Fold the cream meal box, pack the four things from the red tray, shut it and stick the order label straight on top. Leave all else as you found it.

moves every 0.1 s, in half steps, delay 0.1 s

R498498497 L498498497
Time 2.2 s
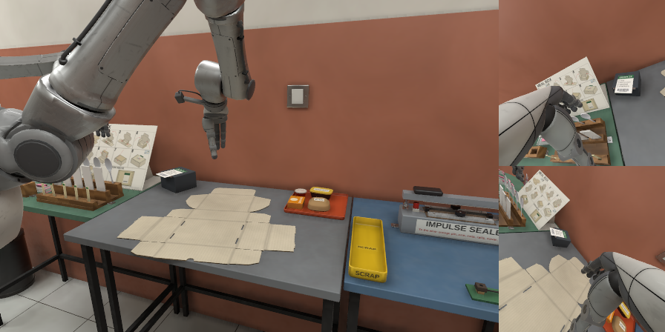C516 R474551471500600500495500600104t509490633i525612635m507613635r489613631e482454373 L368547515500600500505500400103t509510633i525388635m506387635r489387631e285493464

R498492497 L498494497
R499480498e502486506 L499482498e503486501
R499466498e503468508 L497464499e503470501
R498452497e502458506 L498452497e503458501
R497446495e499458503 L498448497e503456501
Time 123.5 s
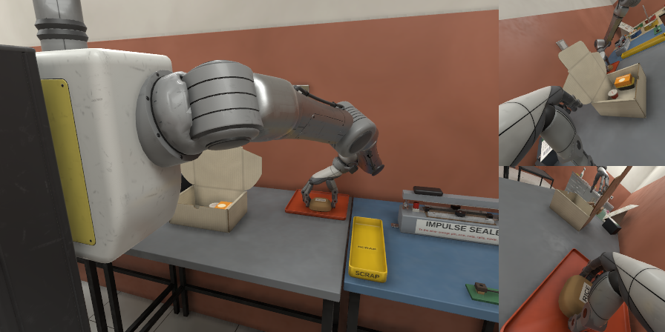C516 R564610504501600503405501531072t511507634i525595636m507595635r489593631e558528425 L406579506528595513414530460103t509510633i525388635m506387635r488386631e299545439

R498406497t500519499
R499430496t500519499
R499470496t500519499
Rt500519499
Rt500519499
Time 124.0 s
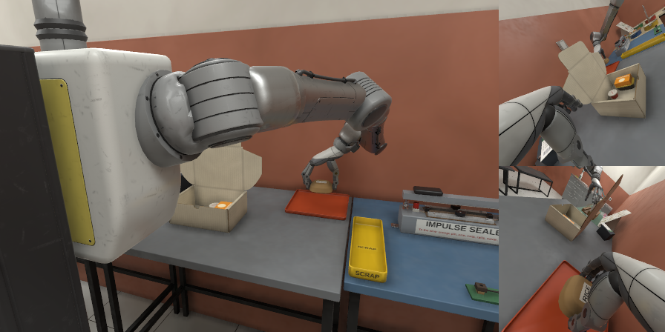C516 R564593504502600503405501531072t511507634i525595636m507595635r489593631e563514422 L406579506528595513414530460103t509510633i525388635m506387635r488386631e299545439

Rt500519499
Rt500519499
R497496495t500519499
Rt500519499
R498498497t500519499
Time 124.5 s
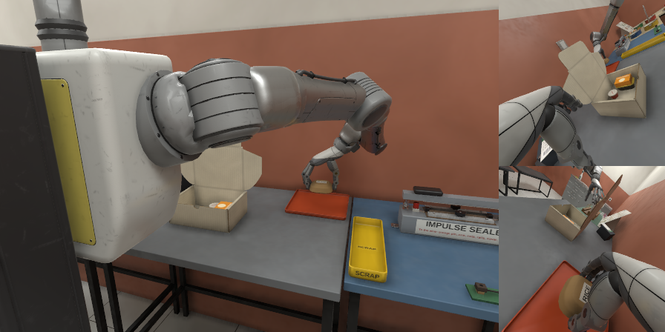C516 R564593504501600503405501531072t511507634i525595636m507595635r489593631e563514422 L406579506528595513414530460103t509510633i525388635m506387635r488386631e299545439

Rt500519499
Rt500519499
Rt500519499
R489496488500504500500t500519499
R461490471500516500500t500519499
R436482454501528502500t500519499
R420476445501534502500t500519499
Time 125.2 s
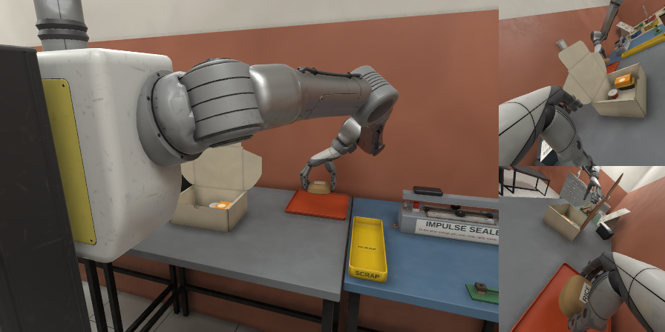C516 R560593502502600502407501536072t511507634i525595636m507595635r489593631e567508418 L406579506528595513414530460103t509510633i525388635m506387635r488386631e299545439

R406476435501540502500t500519499
R395474428501546502500t500519499
R389474427501548502500t500519499
R387474431501548502500t500519499
R384478440499548503500t500519499
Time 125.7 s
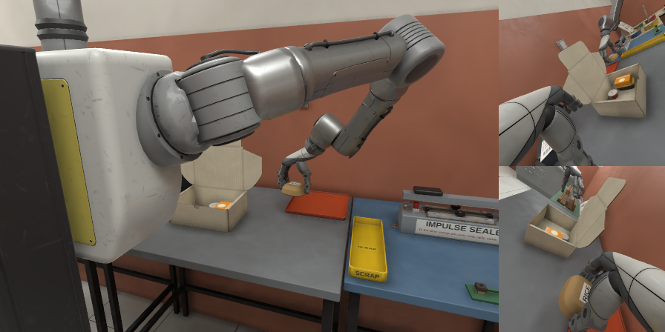C516 R534588485503600502428500569072t511507634i525595636m507595635r489593631e575487401 L406579506528595513414530460103t509510633i525388635m506387635r488386631e299545439

R380482457498546501500t500519499
R380488486500546500500t500519499
R380494510500546500500t500519499e416474594
R381500526500542500500t500519499e428512591
R385502533500540500500t500519499e432538589
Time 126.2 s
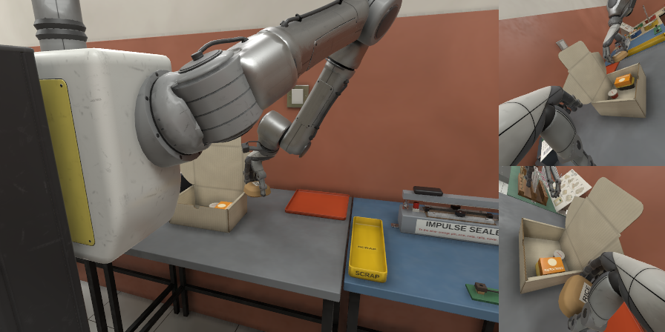C516 R502584477502600501466500594072t511507634i525595636m507595635r489593631e558470416 L406579506527595513414530460103t509510633i525388635m506387635r488386631e299546439

R386502538502540499500t500519499e423542590
R384504539502540499500t500519499e397530590
R380502539503540501500t500519499e372516585
R384506539503538501500t499519499e366516572
R395518534501534502500t499519499i500490500e380528558
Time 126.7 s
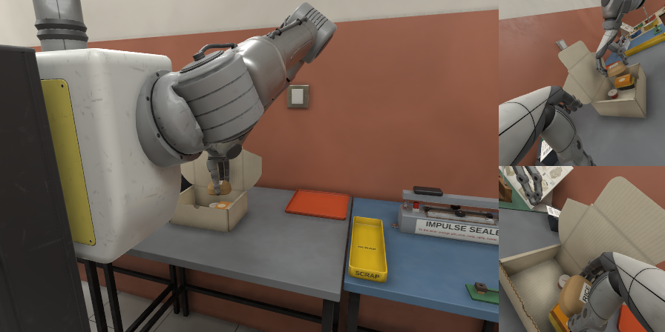C516 R471585487503600499504501600072t511507634i525595636m507595635r489593631e532476440 L406579506527595513414530460103t509510633i525388635m506387635r488386631e299545439

R415538528501526502500t499519499e401548546
R448562515t499519499m499494499e437566535
R474578505t499519499e469576525
R490578499t499519499e483576518
R496566498t499519499e489566512
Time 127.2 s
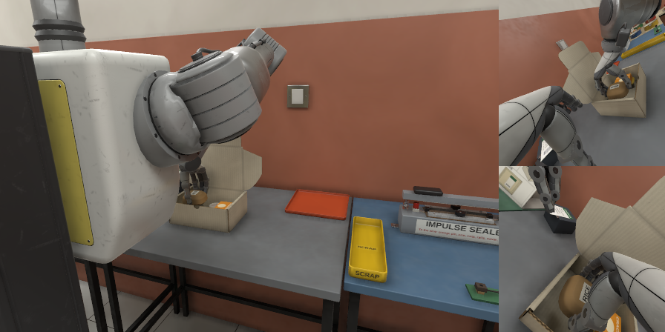C516 R452599493503600498523501597072t511507634i525594636m506595635r489593631e509489451 L406579506528595513414530460103t509510633i525388635m506387635r488386631e299546439

R497550499t499519499e500558507
R499532498t499519499e507548503
R501514497t499519499e510528501
Rt499519499
Rt499519499
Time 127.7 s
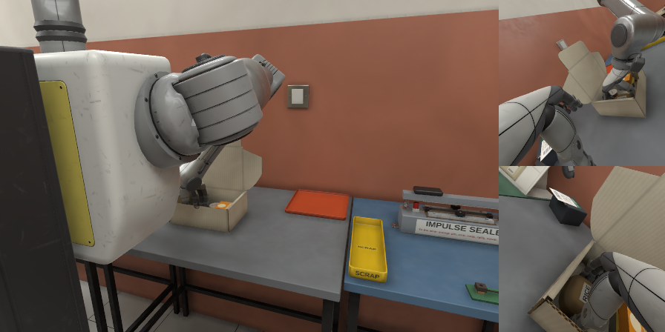C516 R451611493503600499522501597072t511507634i525594636m506595635r489593631e509502453 L406579506528595513414530460103t509510633i525388635m506387635r488386631e299546439

Rt499519499
R502500499t499511500i499494500m500496500r500498500
Rt500502500i500499500m500499500r500499500
Rt500499500i500501500m500501500r500501500
hold
R501498497i500501500m500501500r500502500
Rt500499500i500501500m500502500r500502500
Rt499497500i500505500m500504500r500504500
Rt499494500i500506500m500505500r500508500
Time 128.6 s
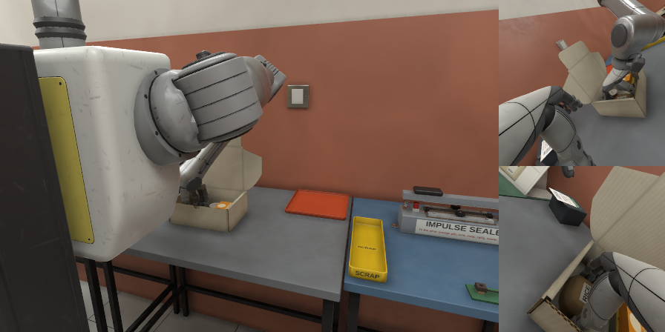C516 R451611493503600499522500597077t511504634i525597636m506598635r489595631e510502453 L406579506528595513414530460103t509510633i525388635m506387635r488386631e299545439

Rt499496500
hold
hold
Rt500501500
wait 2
R502490499i499500500
R501470497
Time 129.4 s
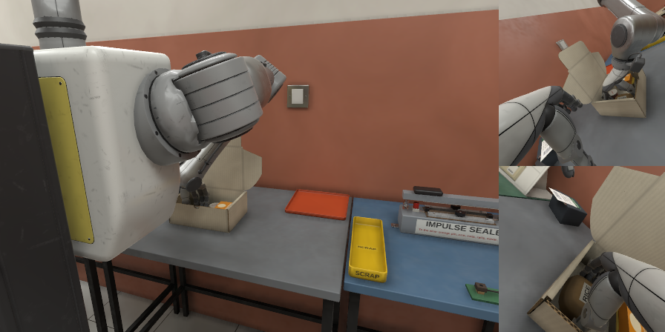C516 R451611493503600499522500597086t510500634i525602636m506602635r489602631e510502453 L406579506528595513414530460103t509510633i525388635m506387635r488386631e299545439

R501448497e499458496
R501430497e502440492
R501420497e502436489
R503416498e507434486
R501430497e503444486
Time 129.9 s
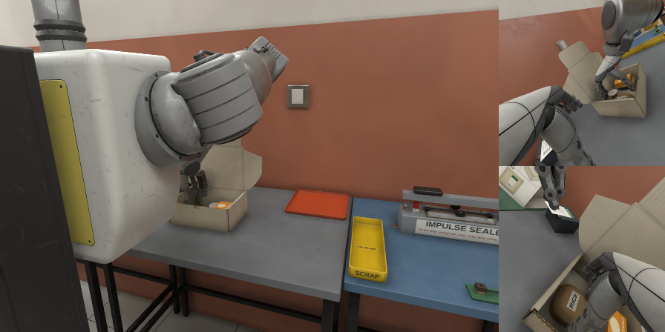C516 R451597493503600499522500597086t510500634i525602636m506602635r489602631e511489451 L406579506528595513414530460103t509510633i525388635m506387635r488386631e299546439

R501462497
hold
hold
hold
hold
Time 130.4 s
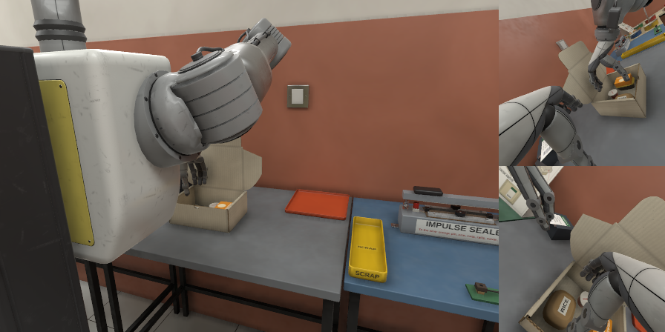C516 R451588493503600499522500597086t510500634i525602636m506602635r489602631e512482449 L406579506528595513414530460103t509510633i525388635m506387635r488386631e299546439

hold
R503500498
R504500499
hold
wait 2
B498501500
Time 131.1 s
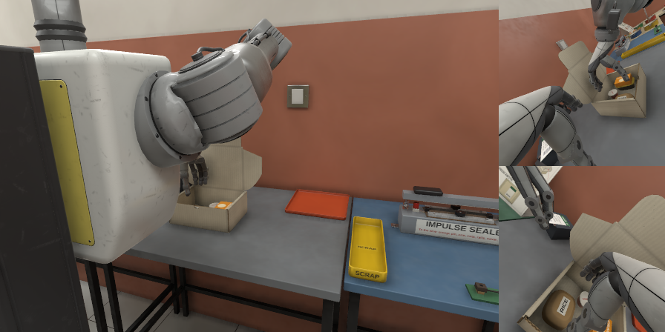C516 R451588493503600499522500597086t510500634i525602636m506602635r489602631e512482449 L406579506528595513414530460103t509510633i525388635m506387635r488386631e299546439

B489506500
B476512500
B464519500
B455523500
B451526500
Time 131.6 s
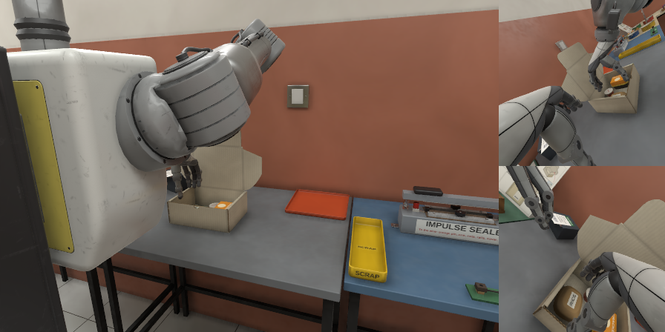C516 R444588487502600499522501597086t510500634i524602636m506602635r489602631e504482442 L398579500527595512413530460103t509510633i525388635m506387635r488386631e291545431

B451526500
B456523500
B464518500
B476513500
B489506500
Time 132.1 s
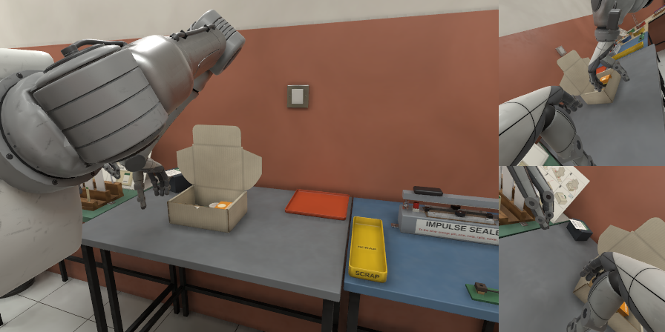C516 R422588467503600499522500597086t510500634i524602636m506602635r489602631e484482423 L377579480528595513414531460103t509510633i525388635m506387635r488386631e271546414

hold
hold
hold
hold
hold
